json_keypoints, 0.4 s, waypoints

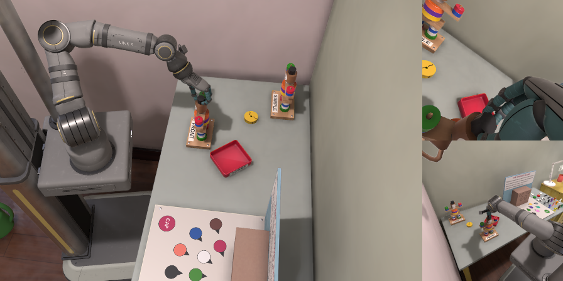R 427 132 965, 0 0 -100, 84 -55 0, 18, tips 8 24 104, 19 55 105, 3 53 105. Base. Camera 399 -717 1961, 4 56 -83, 100 -8 -1
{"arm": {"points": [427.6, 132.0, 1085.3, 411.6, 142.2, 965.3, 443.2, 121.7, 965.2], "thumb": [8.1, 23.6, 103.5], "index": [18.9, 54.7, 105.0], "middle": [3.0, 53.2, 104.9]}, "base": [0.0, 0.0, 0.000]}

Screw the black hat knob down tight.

{"arm": {"points": [427.8, 131.8, 1087.9, 411.3, 142.4, 968.0, 443.8, 121.0, 967.9], "thumb": [8.8, 22.1, 103.8], "index": [18.8, 55.8, 105.1], "middle": [2.9, 54.5, 105.2]}, "base": [0.0, 0.1, 0.000]}
